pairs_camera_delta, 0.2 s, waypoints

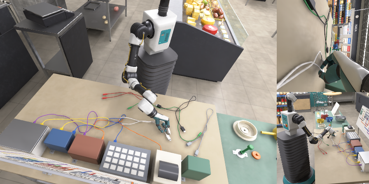R 166 253 977, 18 98 11, 95 -20 26, 0, tips 16 36 123, 16 57 124, 6 43 73, -10 40 65, -22 39 59. Base. Camera 910, 7 -65 -75

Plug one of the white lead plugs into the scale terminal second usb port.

position x=+4 y=-1 z=+1 rotation rx=+0.0 ry=+0.0 rz=+0.1 grip=+9 thumb thumb_x=-1 thumb_y=-6 thumb_z=+2 index index_x=-1 index_y=+7 index_z=+2 middle middle_x=+0 middle_y=+0 middle_z=+2 ring ring_x=+0 ring_y=+0 ring_z=+1 little little_x=+0 little_y=+0 little_z=+1 | base forward=+0 left=+0 turn_left=+0.0
